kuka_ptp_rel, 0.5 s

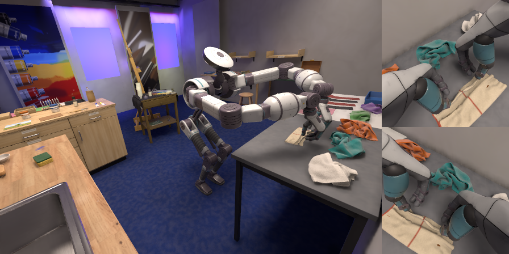R joints 122 21 -83 83 81 -80 59, 806 82 856, -43 14 -89, 90 13 -42, 8, tips 22 43 153, 30 72 155, 6 73 154. L joints 142 46 -111 91 102 -64 36, 798 205 860, -44 -12 -89, -89 17 41, 9, tips 22 -44 153, 30 -73 154, 6 -73 154. Torso joints 280. Base. Camera 1107 -1068 1407, -72 57 -41, 65 76 -8

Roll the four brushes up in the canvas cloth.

R: PTP_REL {A1 -0.08, A2 3.42, A3 -2.48, A4 9.05, A5 -9.77, A6 3.95, A7 5.49}
R: GRIP(4.2)
R: SET_thumb({thumb_x -0.4, thumb_y -0.9, thumb_z 0.2})
R: SET_index({index_x 0.5, index_y -0.5, index_z 0.3})
R: SET_middle({middle_x 0.0, middle_y -1.5, middle_z -0.7})
L: PTP_REL {A1 0.16, A2 5.58, A3 -1.15, A4 7.94, A5 -9.44, A6 7.55, A7 1.81}
L: GRIP(4.1)
L: SET_thumb({thumb_x 0.1, thumb_y 0.2, thumb_z 0.2})
L: SET_index({index_x 0.0, index_y 0.7, index_z 0.6})
L: SET_middle({middle_x 0.0, middle_y 2.0, middle_z -0.7})
